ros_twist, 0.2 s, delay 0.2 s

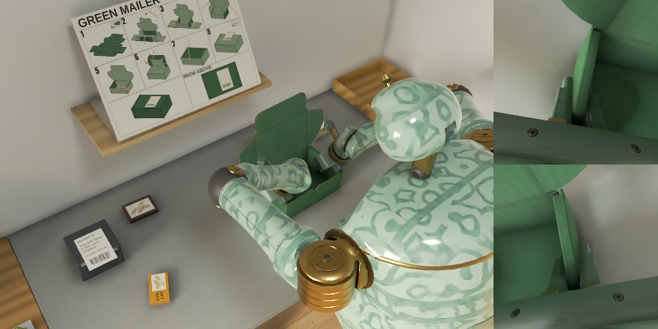R 542 -225 787, 53 0 -85, -1 -100 -1, 10. L 548 -15 789, 54 0 -84, 0 -100 0, 10. Base. Camera -270 685 1982, 56 -43 -70, -62 -78 -2

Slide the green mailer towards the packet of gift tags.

right_twist: {linear: {x: -0.010, y: 0.018, z: 0.007}, angular: {x: 0.00, y: 0.02, z: -0.01}}
right_gripper: {position: 0.006}
left_twist: {linear: {x: -0.006, y: 0.016, z: 0.009}, angular: {x: 0.00, y: 0.00, z: 0.00}}
left_gripper: {position: 0.007}
cmd_vel: {linear: {x: 0.000, y: 0.000}, angular: {z: 0.00}}
